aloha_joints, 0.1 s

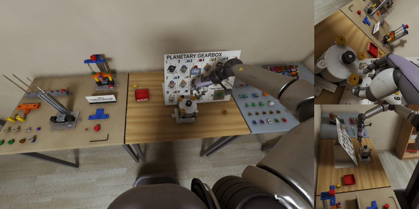R joints 112 60 49 84 141 55 105, 511 -240 157, -1 -1 -100, 26 96 -1, 21, tips 13 16 105, 13 63 106, 6 37 62, -8 34 55. Torso joints 809. Base. Camera 121 -7 669, 55 -4 -83, -7 -100 0
[1.961, 1.043, 0.859, 1.458, 2.467, 0.968, 1.836, 0.26, 0.013, 0.016, 0.105, 0.013, 0.063, 0.106, 0.006, 0.037, 0.062, -0.008, 0.034, 0.055, 0.809, 0.000, 0.000, 0.000]

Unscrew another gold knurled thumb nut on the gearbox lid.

[1.993, 1.072, 0.820, 1.544, 2.420, 0.833, 1.992, 0.26, 0.013, 0.017, 0.105, 0.012, 0.062, 0.106, 0.006, 0.037, 0.062, -0.009, 0.034, 0.055, 0.809, 0.000, 0.000, 0.000]
